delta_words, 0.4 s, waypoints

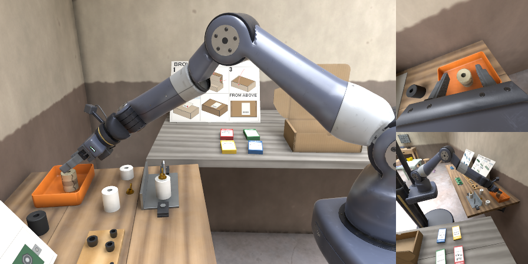R -357 364 744, -82 58 -1, 0 2 100, 65. Base. Camera 1253, -1 35 94, 100 1 0

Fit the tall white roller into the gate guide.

R right 74 up 33 near 38 ccw 2 tipright 4 B500500500
